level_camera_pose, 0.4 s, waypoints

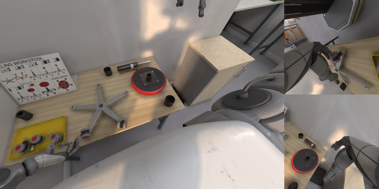R 188 163 516, 0 100 0, -42 0 91, 104, tips 9 -10 133, 26 112 135, 7 113 135, -11 43 72. L -394 597 98, -7 43 90, -83 -53 19, 63, tips 12 -11 134, 25 -91 135, 7 -91 135, -11 -43 71. Base. Head -25 57. Camera 1413, 0 84 54, 100 0 0
R547541379500600500458500591104t500500500i500500500m500500500r500500500 L401649275493543590417447519063t500500500i500500500m500500500r500500500 B500500500 E500500

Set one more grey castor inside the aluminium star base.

Rr499500500 L381646276511579561418472551063t500501500
